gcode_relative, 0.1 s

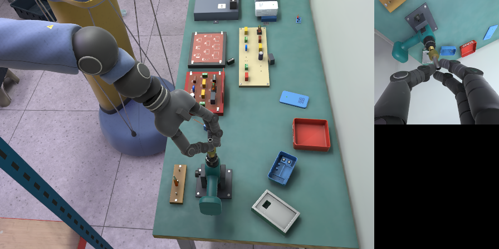R 854 -441 1027, 51 26 -82, -2 96 29, 0, tips 0 -12 176, 15 14 178, -15 3 175. Base. Camera 1122 -799 1712, -41 43 -80, 81 57 -10

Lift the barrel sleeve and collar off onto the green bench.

G91 G1 X-0.1 Y0.0 Z7.0
